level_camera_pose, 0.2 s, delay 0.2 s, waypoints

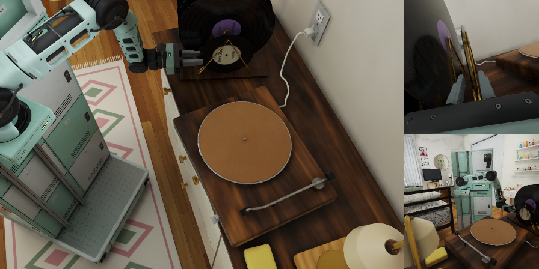R 12 986 880, 100 0 7, 7 0 -100, 28. Camera 1090, 2 87 49, 100 -2 0
R503747470600500507507500400028

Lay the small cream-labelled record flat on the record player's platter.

R503747470600500507507500400000
